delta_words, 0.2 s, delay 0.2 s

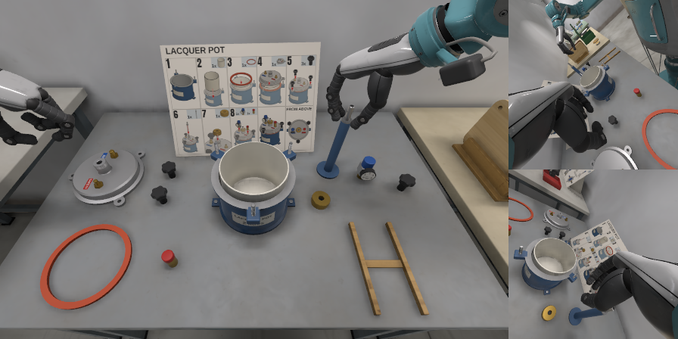R 158 245 321, 0 100 0, -70 0 71, 18, tips 15 30 124, 21 63 125, 4 63 125. L -328 257 271, 0 100 0, -98 0 -19, 12, tips 17 -28 106, 17 -66 108, 6 -44 74. Base. Head 0 50. Camera 1278, 0 77 64, 100 0 0

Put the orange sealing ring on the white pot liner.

R right 0 open 1t500499500i499500500 L left 24 down 54 near 11 cw 18 close 1t500500500i500500500m500500500 B500500500
